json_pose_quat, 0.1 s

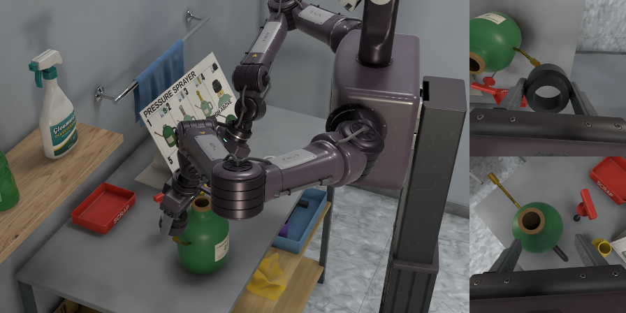R 425 -45 1021, 39 33 -86, 63 -78 -1, 84. L 472 181 1053, 28 -8 -96, 30 95 1, 66. Base. Camera 77 1443 2220, 16 -79 -60, -98 -20 1
{"right": {"position": [0.425, -0.045, 1.021], "rotation": [0.094, -0.910, -0.320, -0.246], "gripper": 0.084}, "left": {"position": [0.472, 0.181, 1.053], "rotation": [0.147, 0.150, 0.977, -0.019], "gripper": 0.066}, "base": [0.000, 0.000, 0.000]}

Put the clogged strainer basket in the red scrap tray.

{"right": {"position": [0.428, -0.008, 1.004], "rotation": [0.103, -0.896, -0.340, -0.267]}, "left": {"position": [0.472, 0.182, 1.053], "gripper": 0.056}}
